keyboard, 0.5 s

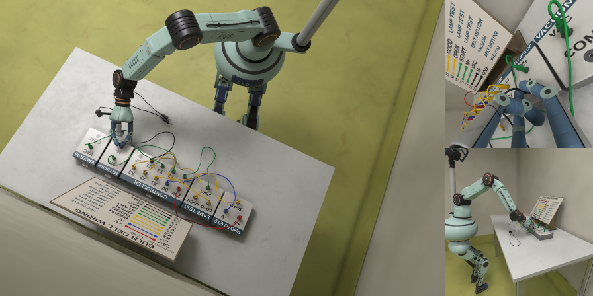R -253 1437 463, -8 48 -87, 6 87 48, 16, tips 0 28 101, 8 4 147, -9 5 147. Base. Camera 1531, 11 95 30, 99 -11 0

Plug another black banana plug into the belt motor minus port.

> z10 thumb 0 -1 -1 index 17 8 4 middle -18 9 5
